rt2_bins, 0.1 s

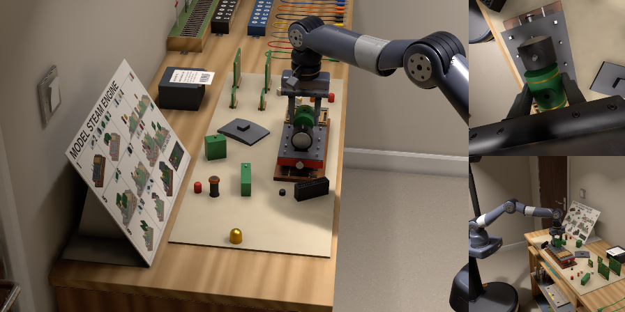R 706 118 964, -1 -1 -100, 66 75 -1, 47. Base. Camera -583 1141 1904, 71 -45 -54, -54 -84 0

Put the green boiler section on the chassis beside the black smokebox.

0 128 128 126 128 128 128 168 128 128 128
